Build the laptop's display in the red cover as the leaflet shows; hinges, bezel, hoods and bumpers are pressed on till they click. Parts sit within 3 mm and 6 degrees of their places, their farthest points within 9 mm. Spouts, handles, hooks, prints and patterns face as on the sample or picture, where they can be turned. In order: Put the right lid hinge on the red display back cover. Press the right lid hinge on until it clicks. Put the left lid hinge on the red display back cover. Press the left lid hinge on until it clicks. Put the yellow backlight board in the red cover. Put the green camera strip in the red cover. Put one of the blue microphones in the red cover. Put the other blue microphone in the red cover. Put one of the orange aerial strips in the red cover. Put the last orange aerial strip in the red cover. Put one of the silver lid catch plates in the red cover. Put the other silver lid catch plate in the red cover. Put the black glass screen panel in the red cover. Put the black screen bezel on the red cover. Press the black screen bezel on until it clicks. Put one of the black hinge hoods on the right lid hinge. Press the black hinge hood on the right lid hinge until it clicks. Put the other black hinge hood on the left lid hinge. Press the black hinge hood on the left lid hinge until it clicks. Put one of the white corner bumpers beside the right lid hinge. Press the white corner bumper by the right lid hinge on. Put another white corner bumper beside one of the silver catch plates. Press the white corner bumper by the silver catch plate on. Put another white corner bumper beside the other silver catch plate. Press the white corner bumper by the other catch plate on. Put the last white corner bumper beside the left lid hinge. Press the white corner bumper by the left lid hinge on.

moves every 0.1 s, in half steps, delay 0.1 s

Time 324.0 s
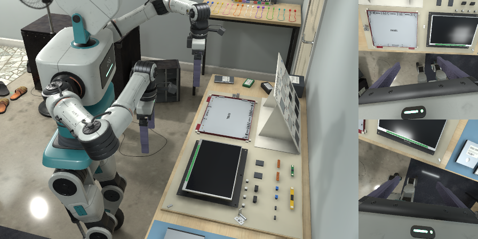C535 R475695502500600500492500400128e450639432 L520673576500600500492500400128e483618641

hold
B500500503
B500500512
B500500524
L501500503 B500500535
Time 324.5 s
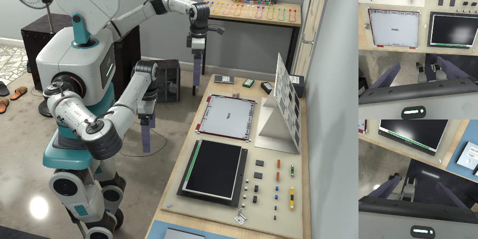C535 R476695503500600500494500400128e452639432 L519673579500600500495500400128e482618642

R501500503 B500500546
L499500502 B500500555
L499500502 B500500562
B500500568
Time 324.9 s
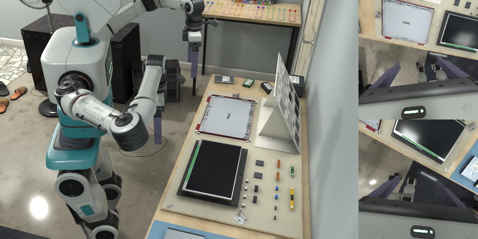C535 R483695516500600500509500400128e469639441 L514673597500600500510500400128e469618653

B500500573
B500500575
B500500575
B500500574
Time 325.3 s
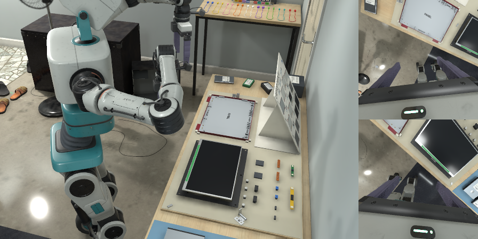C535 R490695536500600500532500405128e492639459 L502673622500600500532500405128e446618666

B500500571
B500500566
B500500559
B500500550
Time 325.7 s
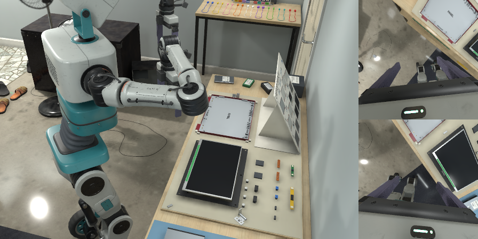C535 R492695556500600500551500414128e511639482 L486673643500600500551500414128e421618673

B500500541
B500500530
L501500498 B500500519
hold
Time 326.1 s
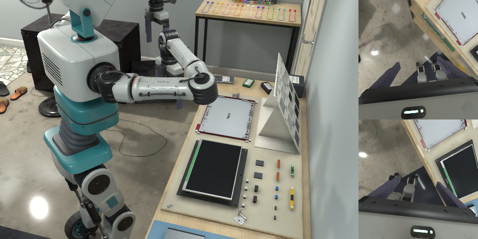C535 R492695567500600500561500420128e520639497 L475673652500600500561500421128e405618675

R501500498 B508500497
L501500498 B521500490
B536500485
B547499480
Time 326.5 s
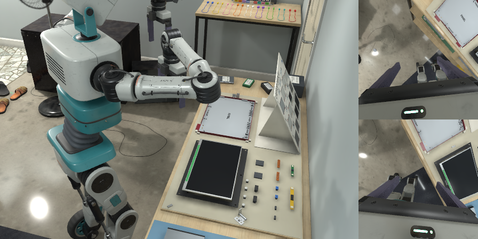C535 R496695568500600500560500420128e523639499 L481673654500600500560500420128e409618677

B555499477
R501500498 L503500499 B558499476
B557499476
B551498478
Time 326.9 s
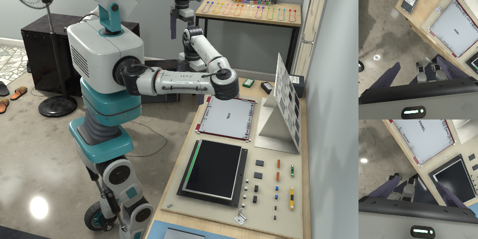C535 R517695576500600500554500416128e538639505 L508673663500600500554500416128e436618690

B542499482
L497498498 B530499487
B516500493
hold
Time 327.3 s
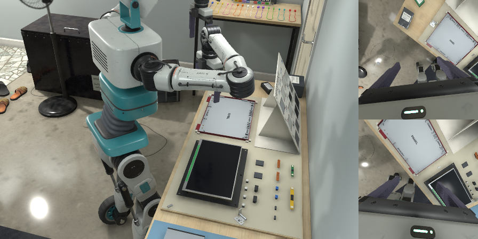C535 R532695580500600500549500413128e550639508 L528674667499600500550500413128e459618699

hold
hold
hold
hold
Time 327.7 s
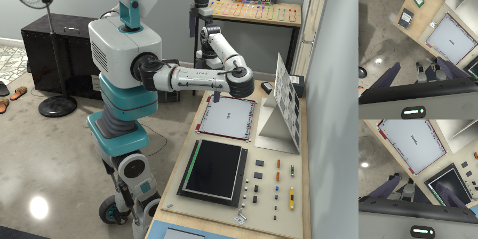C535 R532695580500600500549500413128e551639508 L527673667500600500550500413128e460618699

hold
hold
R501504489500508500460
R505506480500516500460
R506510464500524500460
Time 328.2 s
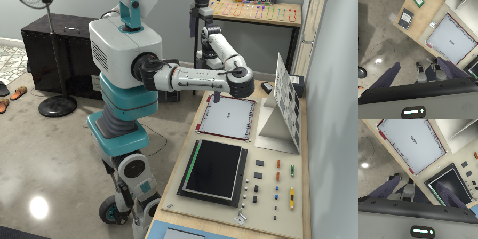C535 R532695579500600500547500412128e551640507 L527673667500600500550500413128e460618699

R509514455500532500460
R509516450500536500460
R509514450500538500460
R509514450500538500460
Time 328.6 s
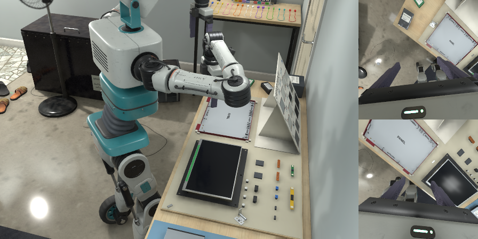C535 R534698570500600500526500403087e546642496 L527673667500600500550500413128e460618700

R510516449498536499460
R510516449498536499469
R510516449500538500500
R508516449499538502500
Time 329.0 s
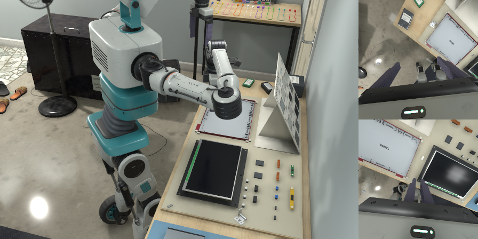C535 R536701559500600500497500400015e537645484 L527673667500600500550500413128e460618700

R508516449497536501500
R510514449498536499500
R510514449500538500500
R510516449500538500500
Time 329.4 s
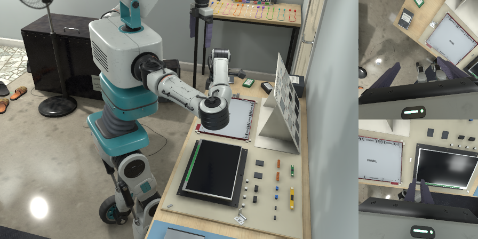C535 R538705547500600500469500405015e526648474 L527673667500600500550500413128e460618700

R509516450500536500500
R509514450498536499500
R510514449498538499500
R510516449500538500500e448510478
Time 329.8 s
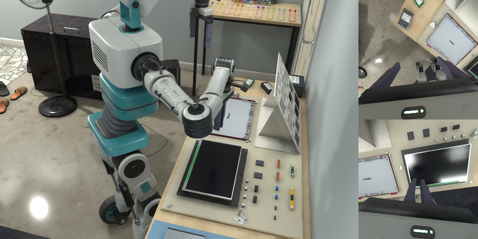C535 R541708536500600500443500418015e513649467 L527673667500600500550500413128e460618700

R510516449500536500500e451512482 Le503504499
R509514450500536500500
R509514450498538499500
R509516448498538499500
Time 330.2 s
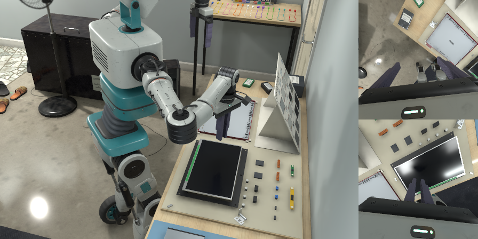C535 R543712525500600501422500437015e502651462 L527673667500600500550500413128e461618699

R510516449500536500500
R509516450500536500500
R509514450498538499500e464504494
R510514449498538499500e468504496
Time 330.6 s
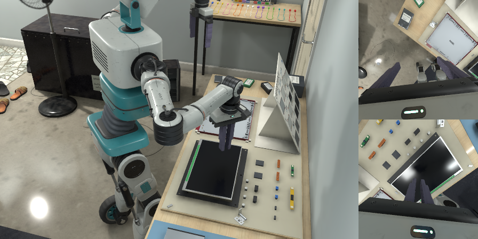C535 R545715513500600500407500462015e492651460 L527673667500600500550500413128e461619700

R510514449500538500500e471504498
R509516450500536500500e474500497
R509516450500536500500e478500499
R510514449498538499500e476504498
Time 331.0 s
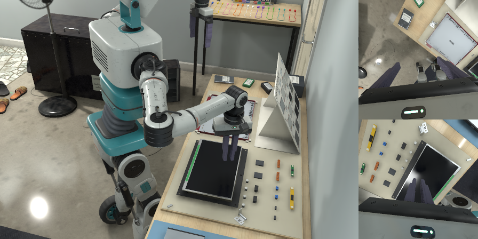C535 R548719502500600500400500491015e486651459 L527673667500600500550500413128e461619700

R510514449498538499500
R508516449500536500500
R509516450500536500500
R510514449498536499500
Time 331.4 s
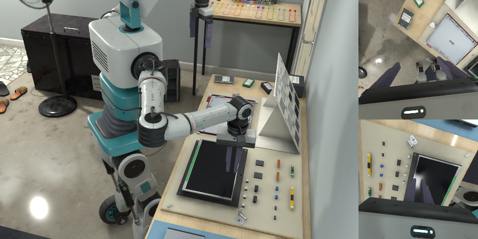C535 R550722491500600500402500520015e482652459 L527673667500600500550500413128e461618700

R510514449498538499500e493504501
R509516450500538500500e491508500
R509516450500536500500
R509516450498536499500
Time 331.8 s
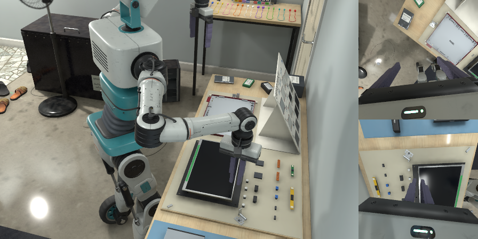C535 R552725479500600500412500547015e480652459 L527673667500600500550500413128e461618700

R510514449498536499500
R509514450500536500500
R509514455500534500500e504506500
R507512463498526499500e500506500
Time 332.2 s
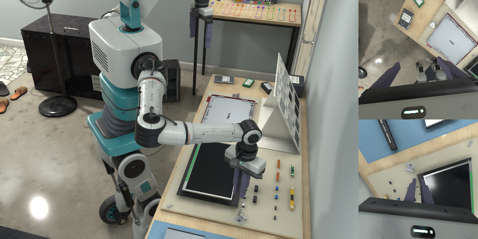C535 R554729468500600500429499570015e481652459 L527673667500600500550500413128e461618700

R503510474498518499500e500502500
R501510487500510500500e500500500
R499510493500504500500e500502500
R499506497e497506501
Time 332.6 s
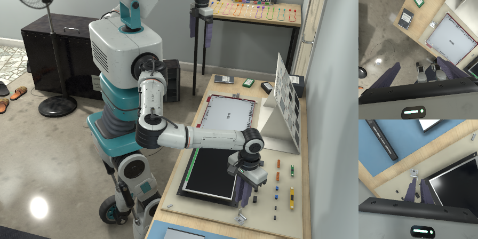C535 R555731462500600500440500580015e481653459 L527673667500600500550500413128e461619700

R498504499e500502500
hold
hold
hold
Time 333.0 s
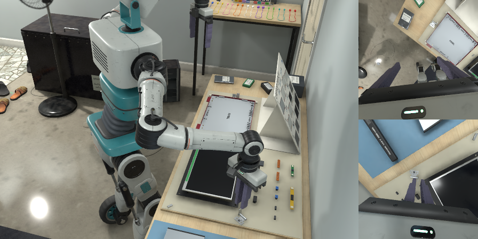C535 R555733462500600500440500580015e481653459 L527673667500600500550500413128e461619700

hold
hold
R500510500
R503522499500502500500
R503528499
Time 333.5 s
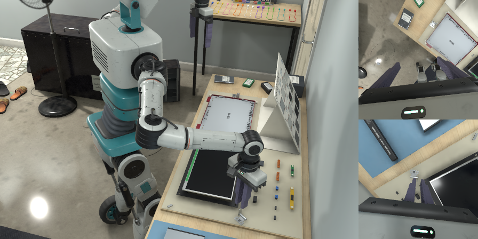C535 R555733462500600500440500580015e481653459 L527673667500600500550500413128e461619699

R502530501
R500526500
R501516498
R500508500
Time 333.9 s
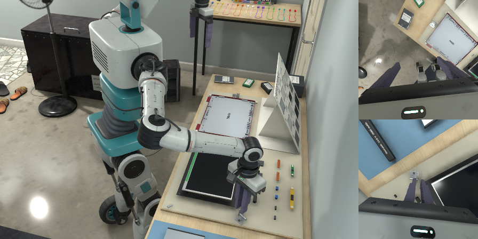C535 R555739462500600500441500581015e483653459 L527673667500600500550500413128e461619699

hold
R500500500500502500500
R500500500500502500485
hold
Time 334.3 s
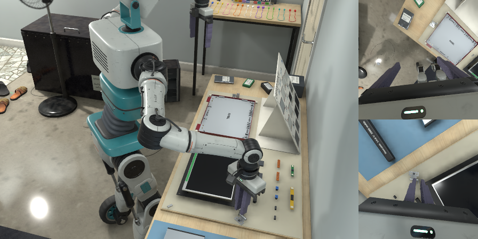C535 R555740462500600500441500581015e483653459 L527673667500600500550500413128e461619700

R500500500
hold
hold
hold
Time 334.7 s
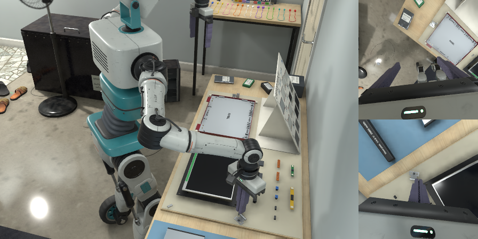C535 R556740462500600500442500581001e483653459 L527673667500600500550500413128e461619700

hold
hold
R500480500e493506501
R499458502500498500500
R497440517500492500500
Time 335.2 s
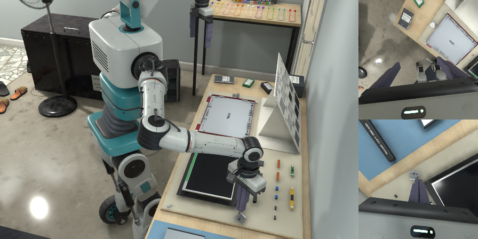C535 R556737462500600500442500581001e482654459 L527673667500600500550500413128e461618700

R495434534500484500500
R495456554500474500500
R491486569500466500500e500502500
R492500576500462500500e504506500
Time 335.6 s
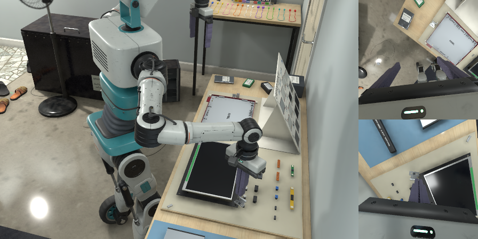C535 R554727471500600500430500571001e480652459 L527673667500600500550500413128e461618700

R491502577500462500500e513498501
R490502579502462501500e516494500
R491500577502462501500e522498501
R492500576500462500500e529500502
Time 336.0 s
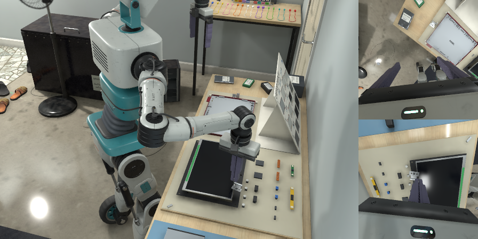C535 R552727488500600500412501547001e482652459 L527673667500600500550500413128e461618700

R489500577500462500500e530500503
R489500577502464501500e537500504
R491500577502464501500e543500506
R491500577502462501500
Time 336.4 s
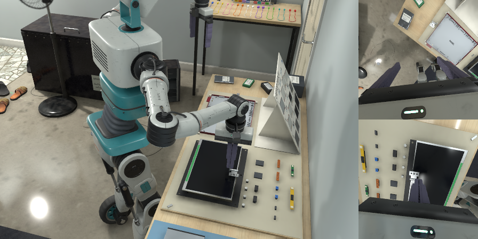C535 R550727505500600500402500520001e489651459 L527673667500600500550500413128e461618700

R491500577500462500500
R491500577500462500500
R492500576502462501500
R492500576502462501500
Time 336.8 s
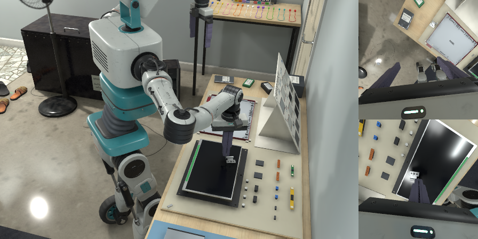C535 R548727522500600499400500491001e501651462 L527673667500600500550500413128e461618700

R491500577502464501500
R491500577500464500500
R489500577500462500500
R487500576502462501500
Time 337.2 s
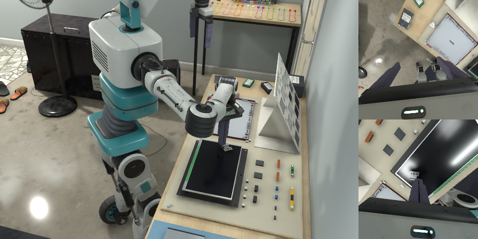C535 R545727539500600499407500463001e517650469 L527673667500600500550500413128e461618700

R486500575502462501500
R480500573502462501500
R472500571500464500500e562494558 Le500500500
R465500567500464500500e558492560
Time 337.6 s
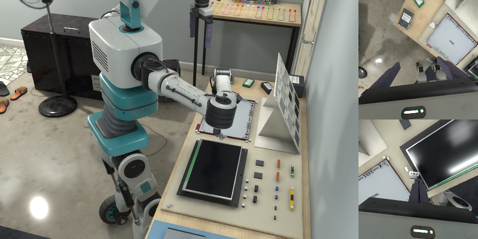C535 R541727556500600499422499437001e533651480 L527673667500600500550500413128e461618700

R461498565502462501500e553496564
R458500563502462501500e549498569
R456500562502462501500
R455500564502462501500
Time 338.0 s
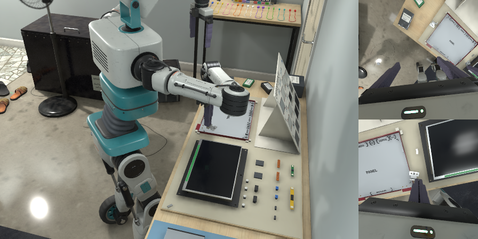C535 R532727570500600499443500418001e545650495 L527673667500600500550500413128e461618700

R456502562500464500500
R462512559500466500500
R471524552502468501500
R488536530502480501500
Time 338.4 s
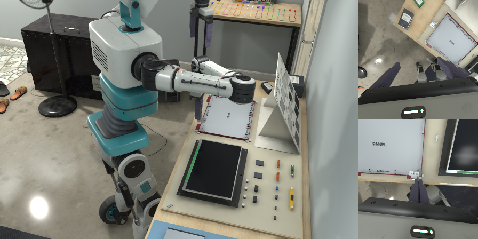C535 R523729583500600499468499405001e554651515 L527673667500600500550500413128e461618700

R505540507502492501500
R510530499e497508496
R506516497
R503506499
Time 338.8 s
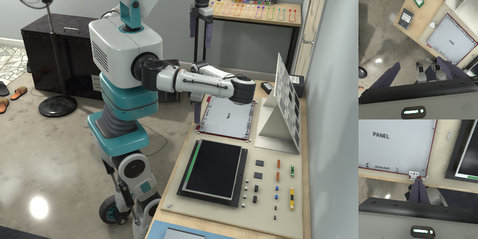C535 R523736586500600500475500403001e555654519 L527673667500600500550500413128e461618700

hold
R502502501
hold
R501500498
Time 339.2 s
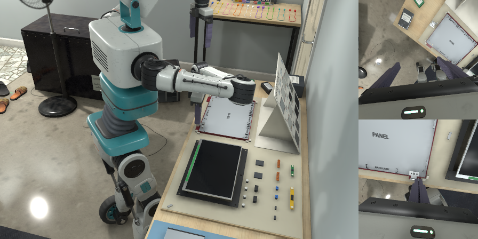C535 R524737586500600500474500403001e555654519 L527673667500600500550500413128e461618700

hold
hold
hold
R498506499
R499514497501502498500
